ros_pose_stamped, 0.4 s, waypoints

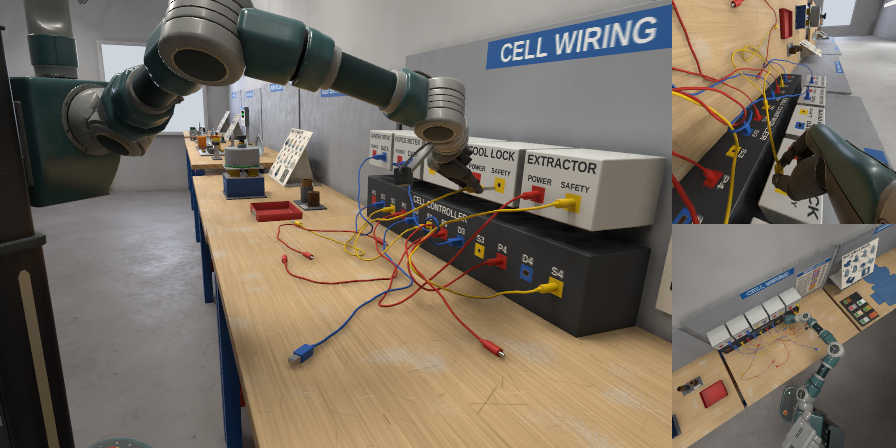R 324 -723 205, 56 -55 -62, 70 71 1, 2, tips 15 34 125, 16 57 127, 6 46 62, -10 43 55, -22 42 51. Base. Camera -490 -848 339, 87 42 -25, 44 -90 1
pose: {position: {x: 0.3245, y: -0.7229, z: 0.2055}, orientation: {x: 0.343, y: 0.832, z: -0.163, w: 0.404}}
gripper: {position: 0.0021}
thumb: {thumb_x: 0.0150, thumb_y: 0.0344, thumb_z: 0.1250}
index: {index_x: 0.0157, index_y: 0.0574, index_z: 0.1268}
middle: {middle_x: 0.0064, middle_y: 0.0456, middle_z: 0.0623}
ring: {ring_x: -0.0100, ring_y: 0.0428, ring_z: 0.0555}
little: {little_x: -0.0224, little_y: 0.0425, little_z: 0.0510}
base: {forward: 0.0000, left: 0.0000, turn_left: 0.000}

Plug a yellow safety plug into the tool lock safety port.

pose: {position: {x: 0.3298, y: -0.7264, z: 0.2098}, orientation: {x: 0.332, y: 0.834, z: -0.160, w: 0.411}}
gripper: {position: 0.0000}
thumb: {thumb_x: 0.0160, thumb_y: 0.0524, thumb_z: 0.1190}
index: {index_x: 0.0188, index_y: 0.0387, index_z: 0.1200}
middle: {middle_x: 0.0063, middle_y: 0.0447, middle_z: 0.0622}
ring: {ring_x: -0.0105, ring_y: 0.0424, ring_z: 0.0559}
little: {little_x: -0.0221, little_y: 0.0424, little_z: 0.0512}
base: {forward: -0.0003, left: -0.0004, turn_left: 0.000}
